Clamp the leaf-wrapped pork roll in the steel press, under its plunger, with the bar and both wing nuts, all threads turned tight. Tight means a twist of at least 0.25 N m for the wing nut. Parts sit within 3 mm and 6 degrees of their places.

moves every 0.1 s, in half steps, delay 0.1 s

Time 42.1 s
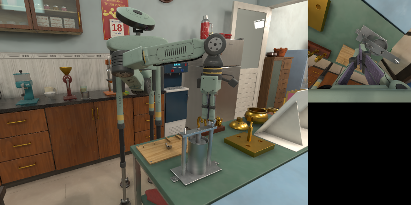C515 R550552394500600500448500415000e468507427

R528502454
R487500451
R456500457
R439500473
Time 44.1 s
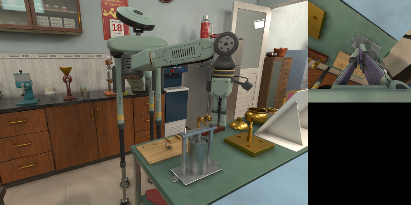C515 R552552383500600500448500415000e474509426

R466488517
R488478509502498501532
R508480507502484501500
R520488510500470500500
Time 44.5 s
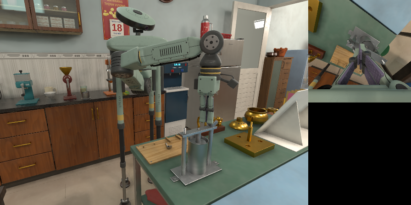C515 R544550385500600500448500415000e466507427

R522496511500462500500
R521500512499462502500
R515500509499464502500
R510500506500468500500
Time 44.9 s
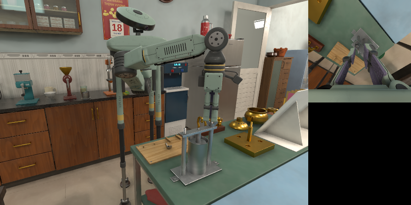C515 R548549387500600500470500405027e469508427

R505500503501480498500
R505502503
R503500502500498500500
hold
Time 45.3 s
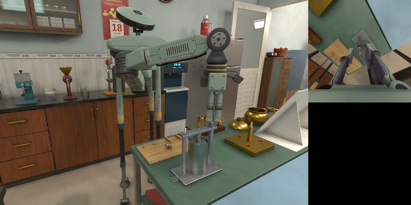C515 R550549388500600500485500401032e470508426

hold
hold
R500510500500494500500
R500520500500490500500
R500526500500492500500
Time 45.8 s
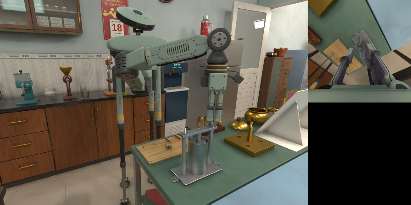C515 R550549389500600500487500401032e470509426

R498524499
R498518499
R500512500
R500508500
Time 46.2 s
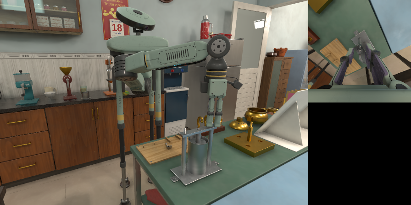C515 R550554388500600500491500400032e469511425

hold
hold
R500500500500500500476
hold
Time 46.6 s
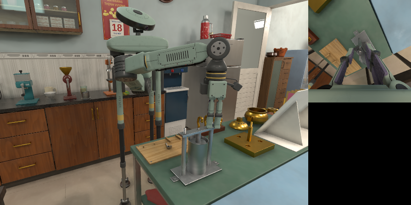C515 R550555389500600500490500400032e469511425

hold
hold
hold
hold
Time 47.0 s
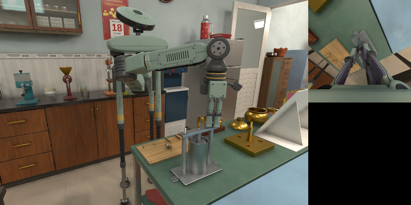C515 R550555388500600500490500400015e469511425

hold
hold
R500498500500506500500
R502498501500536500500
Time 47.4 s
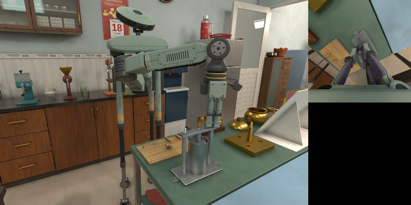C515 R550555388500600500489500401014e469511425

R502498501500570500500
R502498501500588500500
R500498500500590500500
R500498500500592500500
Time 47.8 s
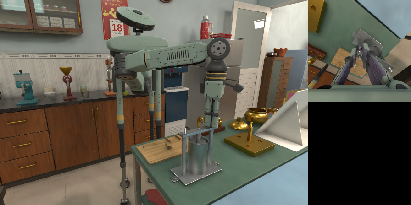C515 R550555388500600500444500417014e469509426

R500498500500590500500
R500498500500590500500e501492503
R501498498500592500500e501506498
R501498498500592500500
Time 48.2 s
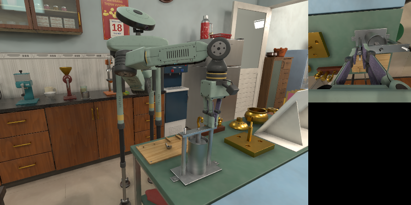C515 R550555388500600500403500475014e469507427

R501498498500594500500
R500498500500594500500e500498500
R500498500498596499500e498508496
R500498500500592500500
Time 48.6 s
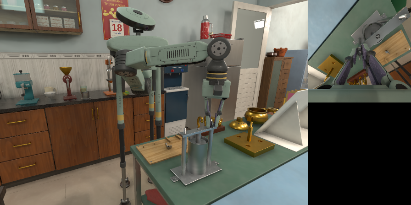C515 R550555388500600500406500533015e469506427

R500498500500584500500
R500498500500568500500e499506497
R500498500500552500500
R500498500500530500500
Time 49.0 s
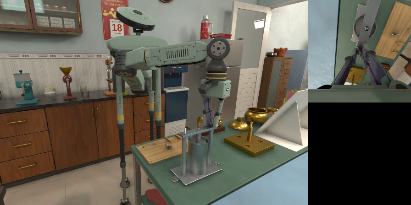C515 R550555388500600500435500576014e469506427

Re501504498
hold
hold
R500500500502504501517
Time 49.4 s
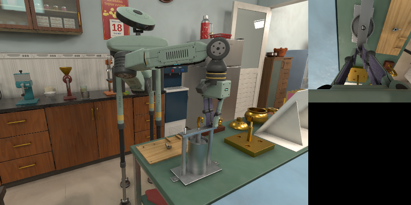C515 R550555388500600499442501581015e469508427

hold
hold
R500500500
hold
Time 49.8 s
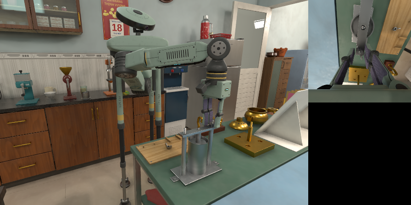C515 R550555388500600500443500582031e469508426

hold
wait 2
R497468501
R492442505500494500504
R475450522500464500500
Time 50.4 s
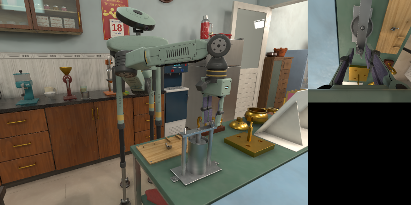C515 R549551388500600500443500582032e469507427

R451482539500430500500
R433510551500406500500
R423526559500396500500
R423536563502392501500
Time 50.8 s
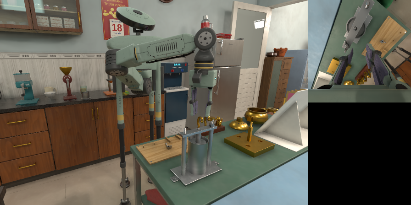C515 R537549398500600499406501535036e454507430

R421542562502390501500e409560509
R422548561502390501500e412546520
R427554556502396501500e418534528
R436562553502406501500e429540525
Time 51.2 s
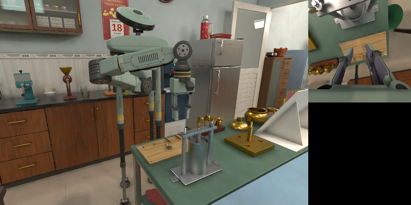C515 R523557409500600499405500469036e440515432

R449570542502422501500e442536524
R468580527502454501500e460520520
R482584515502482501500e475522511
R494574506e488528500
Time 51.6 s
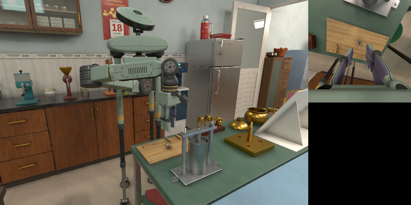C515 R514572417500600499429500430036e427521438

R499560502
R500538500
R500522500
R500512500
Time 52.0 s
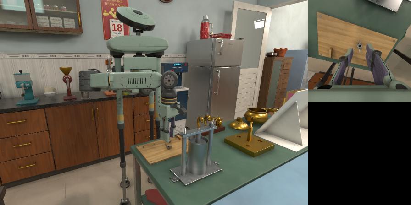C515 R514584417500600500429500430036e426526437

R500506500
R500502500
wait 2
R500520500500498500500
R503538499500496500500
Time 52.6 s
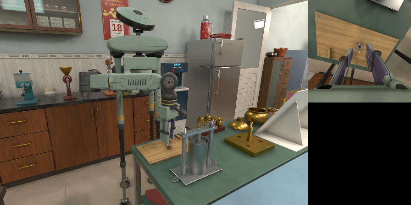C515 R514585417500600500429500430036e426527437

R503542499
R502536501
R499526502
R500518500
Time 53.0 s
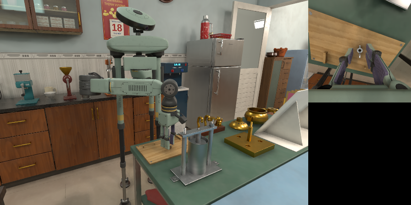C515 R514593418500600500430500428036e426531436

hold
hold
R500500500
R500500500500500500472
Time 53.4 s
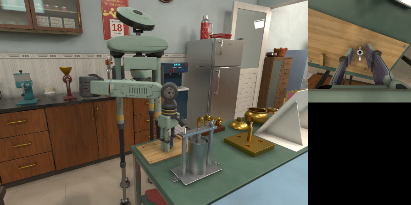C515 R514595417500600500430500428036e426531436

hold
hold
hold
hold
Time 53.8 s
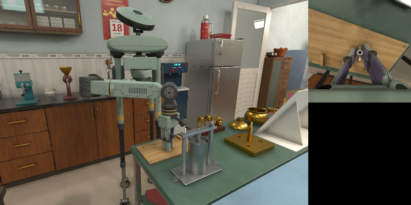C515 R514595417500600500430500428016e426531436

hold
hold
hold
hold
